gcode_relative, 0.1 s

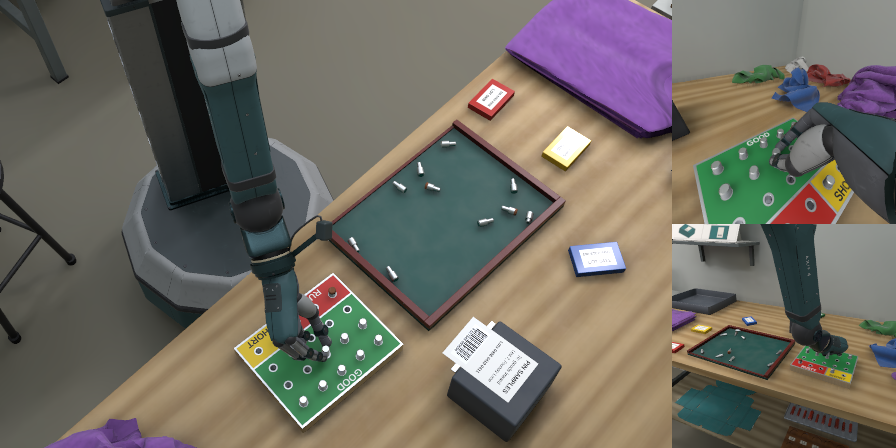R 715 0 46, 38 43 -82, 76 -64 2, 2, tips 15 34 124, 16 57 126, 6 44 66. Camera 1164 -145 1133, -50 19 -84, 38 93 -1

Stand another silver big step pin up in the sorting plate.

G91 G1 X0.0 Y0.0 Z0.0 A0.0 B0.0 C0.0 S0.0
